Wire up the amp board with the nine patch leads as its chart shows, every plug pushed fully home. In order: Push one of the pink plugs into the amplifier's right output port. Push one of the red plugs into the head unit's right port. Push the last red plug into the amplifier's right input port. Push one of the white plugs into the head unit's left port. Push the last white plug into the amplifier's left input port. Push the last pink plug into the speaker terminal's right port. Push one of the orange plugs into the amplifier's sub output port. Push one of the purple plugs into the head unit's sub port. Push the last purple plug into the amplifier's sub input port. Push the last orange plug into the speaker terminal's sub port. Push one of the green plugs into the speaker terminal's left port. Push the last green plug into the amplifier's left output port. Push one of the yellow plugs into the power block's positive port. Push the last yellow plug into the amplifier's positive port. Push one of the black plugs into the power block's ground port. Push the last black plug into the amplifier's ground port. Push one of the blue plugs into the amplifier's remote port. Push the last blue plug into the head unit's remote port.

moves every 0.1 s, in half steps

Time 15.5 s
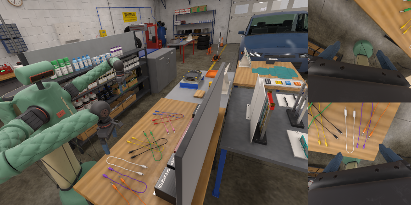C530 R427640391500600500492500400110e326602317 L417631549500600500492500400110e369593664

R498496502 L498498502
B501501500
B504502500
B509504500
B514506500
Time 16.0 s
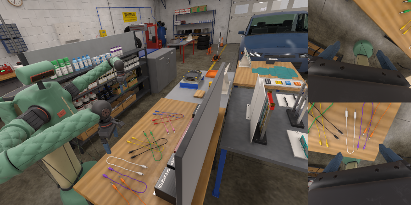C530 R429640392500600500492500400110e328602318 L420631549500600500492500400110e371593664

B518508500
B522511500
B525512500
B529513499
B532515499
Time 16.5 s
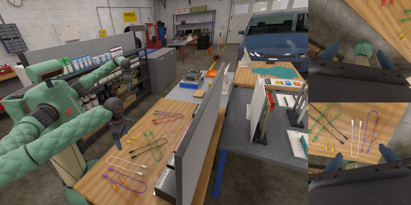C530 R443640397500600500492500400110e341602322 L433631554500600500492500400110e383593669

B534516500
B537517500
B538518500
B537518500
B538518500
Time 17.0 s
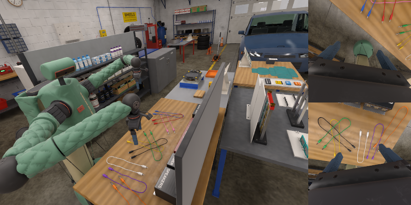C530 R463640405500600500492500400110e360602329 L454631562500600500492500400110e403593676

B537518500
B537518500
B535516499
R498498502 B533515499
B530514500
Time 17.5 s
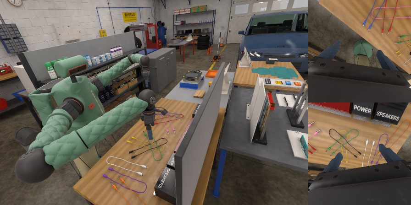C530 R482640411500600500491500400110e379602336 L473631569500600500492500400110e422593683

B526513500
B522511500
B519509500
B515507500
B510505500
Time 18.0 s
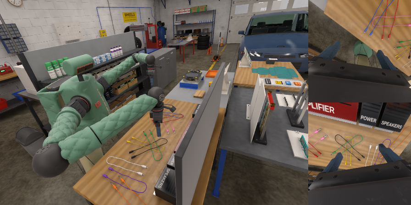C530 R492640416500600500491500400110e390602341 L483631573500600500492500400110e434593688

B505502500
hold
hold
hold
hold
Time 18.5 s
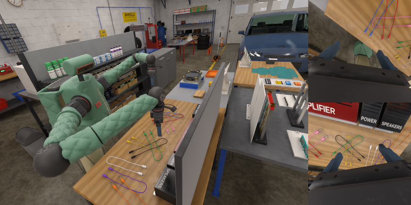C530 R493640415500600500491500400110e392602341 L484631573500600500492500400110e435593688

hold
hold
hold
hold
R502506514500508500460
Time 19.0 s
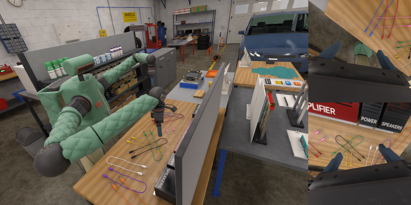C530 R493640416500600500491500400110e392603341 L484631573500600500492500400110e435593688

R509518534500518500460 L498498502
R519536560500530500460
R526550581500542500460
R531564598500552500465e586494546
R532566604500554500500
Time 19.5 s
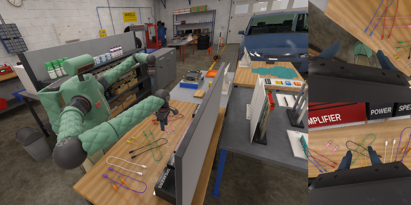C530 R500653434499600500457500410039e405602347 L484631573500600500492500400110e435593688

R532564604500556498500
R532568606500558498500
R534566606500558498500e595504567
R534566605500556500500
R534568606500558500500
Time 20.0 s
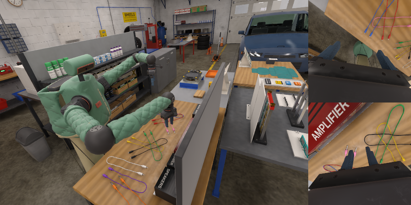C530 R509672462499600500417499444037e428602363 L484631573500600500492500400110e435593688

R534570605500558498500
R534562596500554498500e583524580
R529556587500548498500e573522576
R520542566500536498500e555518561
R512526542502524498500
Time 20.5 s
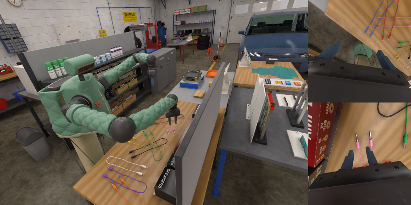C530 R517687484499600499402499482037e447607381 L484631573500600500491500400110e435593688

R505510517502512498500
hold
hold
hold
hold
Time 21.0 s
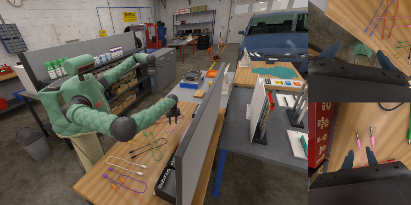C530 R518688486500600500401500485037e448607383 L484631573500600500492500400110e435593688

hold
R498496498
R496494497
hold
hold
hold
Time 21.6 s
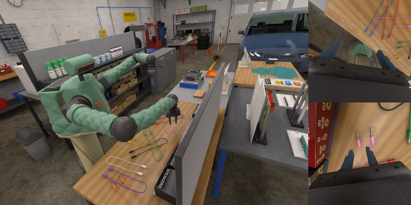C530 R518687486500600500401500485037e448607382 L484631573500600500492500400110e435593688

R498506498500500500497
R498516498500502500500
R498534498500504500500
R500548498500504500500
R500556498
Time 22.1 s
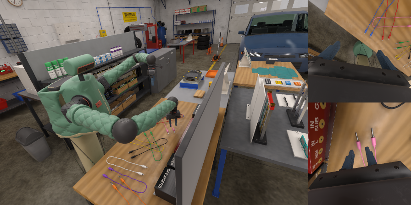C530 R518694486499600500401499487034e449611383 L484631573500600500492500400110e435593688

R498554498500502500500
R498540498e512520514
R498524500e509514509
R498508500
hold
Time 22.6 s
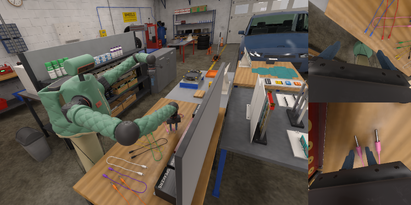C530 R518704486499600500401499488034e450615384 L484631573500600500492500400110e435593688

hold
R498498498500500498467
hold
R496498497500500500500
hold
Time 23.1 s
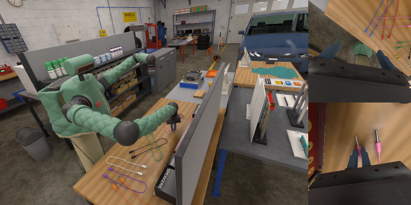C530 R518704485500600500401500488013e450615384 L484631573500600500492500400110e435593688

R498496500
hold
hold
hold
hold
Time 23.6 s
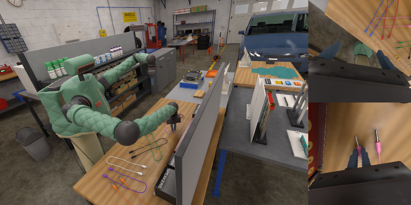C530 R518704486500600500401500488013e450615384 L484631573500600500492500400110e435593688

hold
R498482498
R498462498
R495432493500498500500
R491414480500492500500
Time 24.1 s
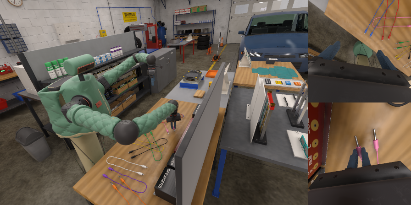C530 R518697485500600500401500487013e449612383 L484631573500600500492500400110e435593688

R478420448500476500500e465470462
R465446412500458500500e443484436
R457472388502448500500e429504422
R454492381500446502500e423512421
R454502381500444502500e421516425
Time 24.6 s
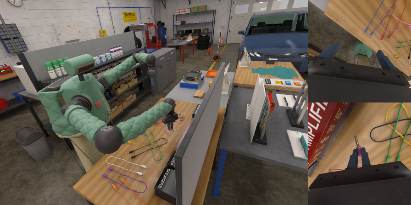C530 R510685463500600500412500453013e432608365 L484631573500600500492500400110e435593688

R454504381500442500500e416518428
R455506386500444500500
R459512386498446500500
R475530401498456502500
R492546420500468502500
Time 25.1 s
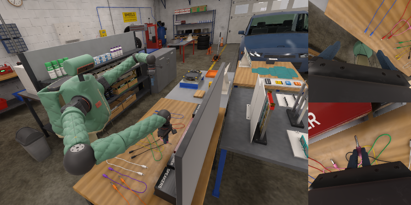C530 R499689434500600500444500417013e409613348 L484631573500600500492500400110e435593688

R508546451500482500500e496518497
R511536479
R509516497498498500500
hold
hold
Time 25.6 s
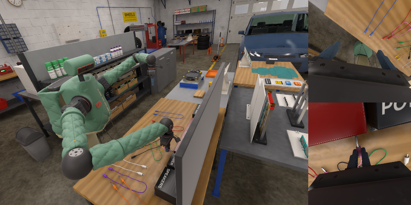C530 R501697427499600500451500413013e407616346 L484631573500600500492500400110e435593688

hold
hold
hold
hold
R499498504
hold
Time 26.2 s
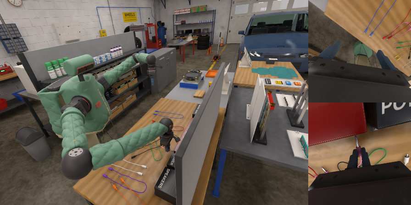C530 R501697427499600500451500413013e407616347 L484631573500600500492500400110e435593688

R498496502
hold
hold
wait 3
R502498500
R505496497
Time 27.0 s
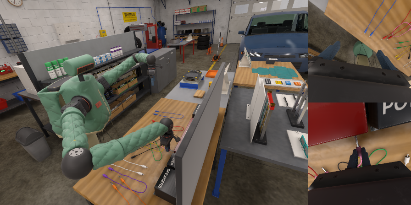C530 R502697427499600500451500413013e407616347 L484631573500600500492500400110e435593688

R507496495
R509496495
R509498495
R507496495
R507496497
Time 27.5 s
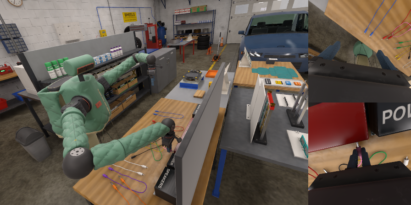C530 R504697426499600500451500413013e408616347 L484631573500600500492500400110e435593688

R509496495
R509496495
R509496495
R509496495
R509496493
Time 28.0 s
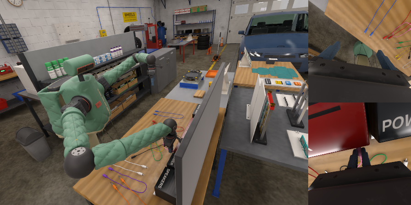C530 R507697424499600500451500413013e409616348 L484631573500600500492500400110e435593688

R509496495
R509496495
R511496494
R516496490
R518496489
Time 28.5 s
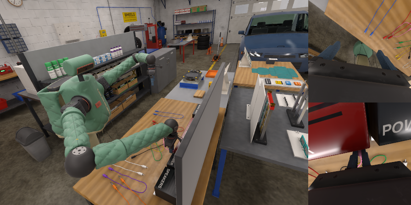C530 R508697423498600500451499413013e410617348 L484631573500600500492500400110e435593688

R520496489499500496500
R513496492
hold
hold
hold
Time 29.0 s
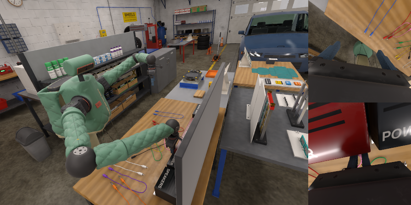C530 R510697422499600500451499413013e411617348 L484631573500600500492500400110e436593688

hold
hold
R500496500
R498496500500500498514
R498496502
hold
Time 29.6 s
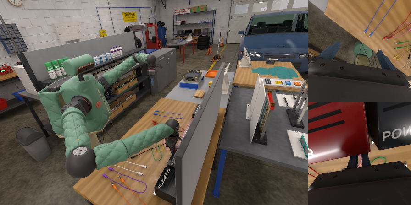C530 R510697423499600500451500413017e410617348 L484631573500600500492500400110e435593688

hold
R496494499
R496482501
R493466505
R492440515e509476507
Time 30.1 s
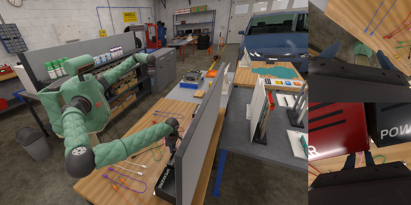C530 R509694423499600500451500413027e409616348 L484631573500600500492500400110e435593688

R489422529498500500510
R486430563
R483456597500500500500
R484478619e566484545
R485496621e573488552
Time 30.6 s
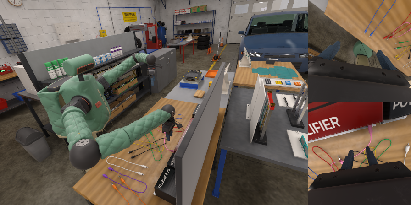C530 R506681441500600500451500413037e417609353 L484631573500600500492500400110e435593688

R487508621500498500500e578494559
R486518617e578504561
R485522609e572504560
R488522593
R489518569
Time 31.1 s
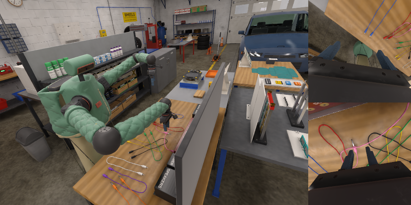C530 R503686471500600499451499413037e434608367 L484631573500600500491500400110e435593688

R494512542
R495504517
hold
hold
hold
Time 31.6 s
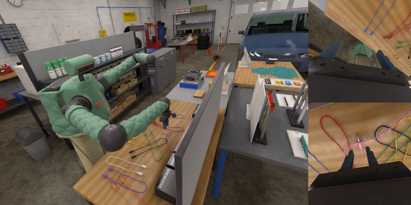C530 R503688476500600500451500413037e438609371 L484631573500600500492500400110e435593688

R498498500
hold
hold
R496498497
hold
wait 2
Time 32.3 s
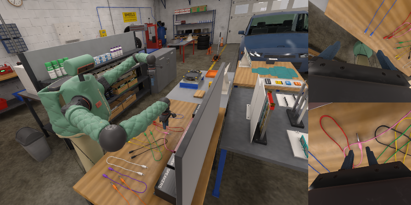C530 R503688476500600500451500413037e438609370 L484631573500600500492500400110e435593688

R498478500500506500500 L511498510
R495462503500516500500 L526500526500498500500
R488462514500542500500e507482509 L549502548500496500500
R480474525500572500500e512486514 L571504566500494500500
R475490531500588500500e517488521 L585506580500492500500
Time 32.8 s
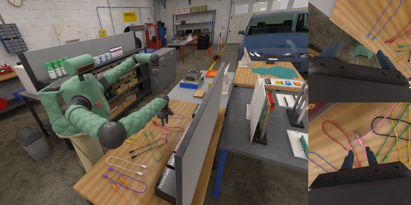C530 R501682479500600500428500431037e438605371 L494632582500600500494500400110e433596691

R475500531500598500500e519496521 L594508587500492500500
R475504531500600500500e519496521 L596508588500492498500
R473504530500600500500e519496521 L596506586500492498500
R473506530500600500500e519496521 L596506588502492498500
R473506530500600500500e521498523 L594504587502492498500
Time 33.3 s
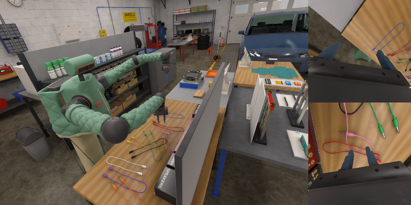C530 R494683488499600500401499513037e441602376 L520635606499600499501499400110e431600693

R473506530500600500500e521500523 L594506585502492498500
R475504531500598500500e522496528 L594506585500492498500
R475504531500600500500e522496528 L590504583500494498500
R473504530500602500500e520496525 L581504575500494498500
R473506530500600500500e522494530 L561502552502496498500
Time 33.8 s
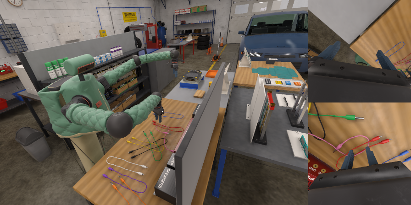C530 R488685496499600500449500586037e445599381 L544637628499600499508499400110e435602691

R473504530500600500500 L539498534502496498500
R473504530500600500500 L518496515
R473504530500598500500
R473504530500594500500e523496534
R478504527500586500500e521494534
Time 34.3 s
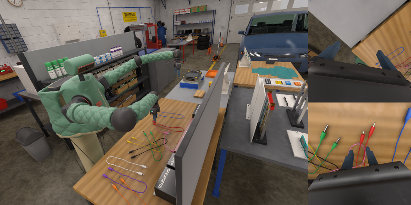C530 R482687505499600500535500594037e449597388 L550638633499600500509500400110e437602689

R482502522500568500500
R488502512500546500500
R493498505500522500500
R494498499
L496494497
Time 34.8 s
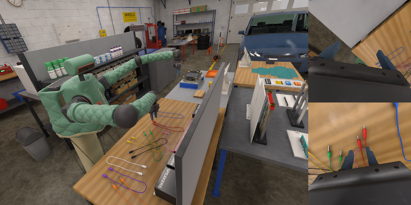C530 R480688508499600500566500575037e451595391 L550638633499600500509500400110e437602689

hold
R498498500
hold
L496496497
L495494495
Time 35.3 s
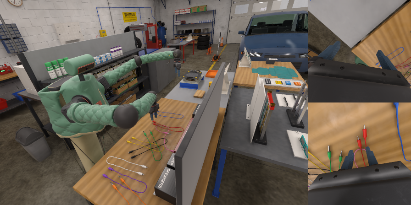C530 R480688508499600500566500575037e451595391 L550638633499600500509500400110e437602689

hold
L496494497
hold
hold
R498506498500500500497
R498516498
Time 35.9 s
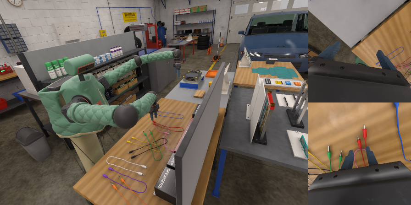C530 R480688508499600500566500575037e451596391 L549637632499600500509500400110e437601689

R498534500
R498546500500502498500
R498554498e516534513
R498552498e516532515
R498540498
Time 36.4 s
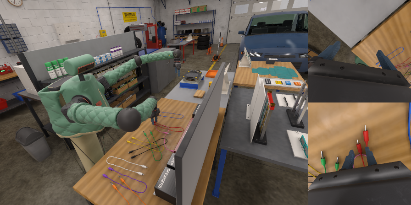C530 R480701508500600500567500574034e454602392 L549637632499600500509500400110e437601689

R498522498
R498510498
hold
hold
R498500498500500500467
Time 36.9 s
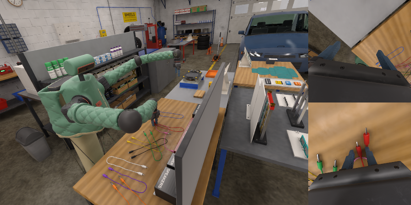C530 R480704508500600500567500574034e455604393 L549637632500600500509500400110e437601689

L498496498
hold
hold
hold
hold
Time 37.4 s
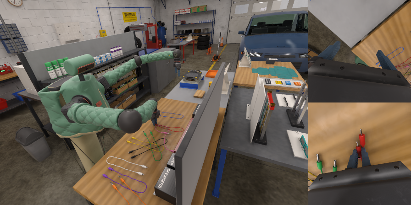C530 R480704508500600500567500574013e455604392 L549637632499600500509500400110e437601689

hold
hold
R496484497
R496462497
R500432498
